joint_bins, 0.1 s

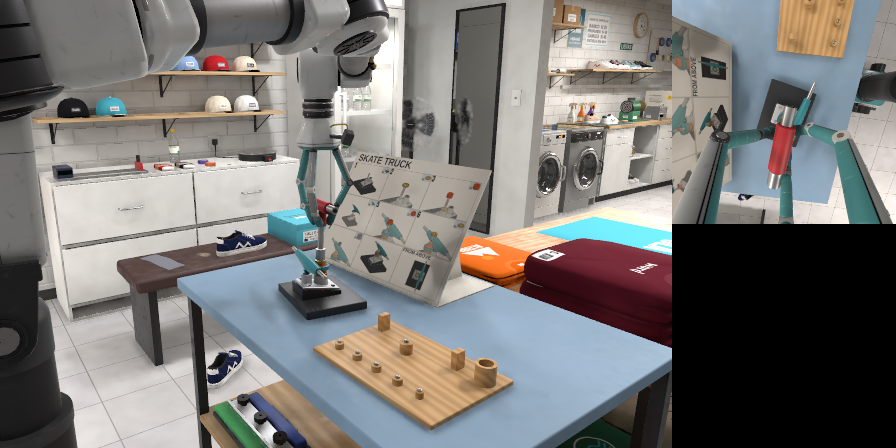R joints 101 -8 -112 55 -68 77 77, 556 194 174, 1 0 -100, -95 33 -1, 17, tips 0 -17 200, 14 4 199, -9 10 198. Torso joints 444. Base. Camera 28 -695 437, 52 82 -25, 84 -54 0

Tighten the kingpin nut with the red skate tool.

128 128 128 128 128 128 128 28 128 127 128 129 129 128 126 129 128 128 128 128 128
